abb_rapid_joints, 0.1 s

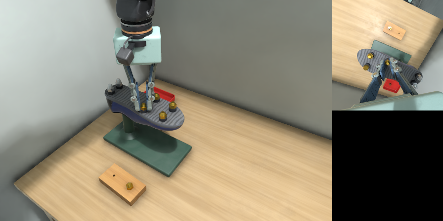R joints -33 44 -21 67 15 72 141, 598 217 205, -1 0 -100, -78 62 0, 16. Torso joints 356. Base. Camera 322 -182 580, 51 57 -64, 74 -67 -1
MoveAbsJ [-32.6,44.1,-21.0,67.3,15.3,71.6,140.7], vmax, fine, tool0;
g_MoveTo 16.0;
Set_torso [355.7];
Set_base [0.0,0.0,0.0];

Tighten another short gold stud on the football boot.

MoveAbsJ [-32.6,44.0,-20.9,67.2,15.2,71.7,140.5], vmax, fine, tool0;
g_MoveTo 11.6;
